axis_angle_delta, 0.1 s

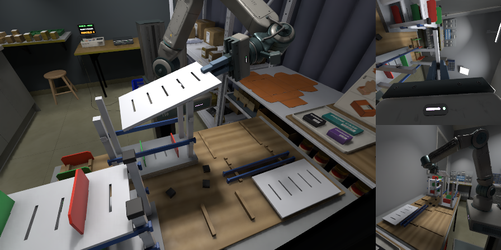R 497 -33 1237, -9 -96 -27, -3 -27 96, 8. Base. Camera 881 -273 1420, -70 33 -63, 44 90 -1

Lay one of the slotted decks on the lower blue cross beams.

position: -5.0 -1.7 0.2; rotation: -0.87 0.05 -0.49 1.1; gripper: 0.0
